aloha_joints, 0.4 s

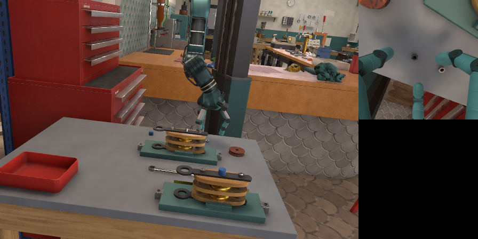R joints -71 9 94 40 -97 102, 128 363 898, 0 0 -100, 92 -39 0, 71, tips 0 -52 152, 34 19 146, -35 20 148. Torso joints 801. Base. Camera 544 1287 1277, -29 -90 -33, -96 28 10
[-1.245, 0.164, 1.633, 0.703, -1.691, 1.775, 0.48, 0.000, -0.052, 0.152, 0.034, 0.019, 0.146, -0.035, 0.020, 0.148, 0.801, 0.000, 0.000, 0.000]

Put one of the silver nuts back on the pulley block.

[-1.255, 0.155, 1.582, 0.699, -1.663, 1.714, 0.26, 0.000, -0.033, 0.139, 0.021, 0.012, 0.137, -0.019, 0.011, 0.137, 0.801, 0.000, 0.000, 0.000]
